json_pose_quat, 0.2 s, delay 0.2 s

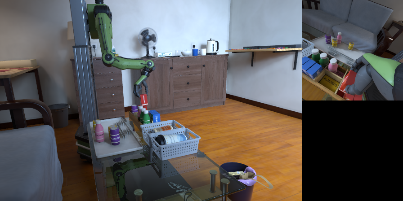R 303 -371 603, 16 -20 -97, -97 -23 -12, 42, tips 15 18 125, 23 75 125, 6 75 125, -11 43 56. Base. Camera 133 -1759 903, 16 96 -24, 98 -17 -4
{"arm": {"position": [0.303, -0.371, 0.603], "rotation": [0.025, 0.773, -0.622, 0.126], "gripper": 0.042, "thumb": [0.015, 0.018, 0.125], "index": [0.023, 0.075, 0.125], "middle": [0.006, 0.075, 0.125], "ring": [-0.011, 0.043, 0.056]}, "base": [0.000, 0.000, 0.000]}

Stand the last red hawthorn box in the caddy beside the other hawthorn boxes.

{"arm": {"position": [0.312, -0.373, 0.570], "rotation": [0.039, 0.768, -0.636, 0.070], "gripper": 0.027, "thumb": [0.016, 0.029, 0.122], "index": [0.023, 0.069, 0.124], "middle": [0.006, 0.069, 0.123], "ring": [-0.010, 0.042, 0.056]}}
